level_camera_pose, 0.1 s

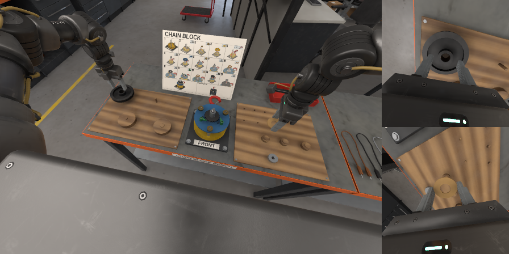R 337 451 294, 1 100 0, 39 0 92, 55. L -391 514 568, 0 100 0, 98 0 -22, 58. Base. Camera 588, 0 86 52, 100 0 0
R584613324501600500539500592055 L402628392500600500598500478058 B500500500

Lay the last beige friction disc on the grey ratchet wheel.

R572607327500600500539500592043
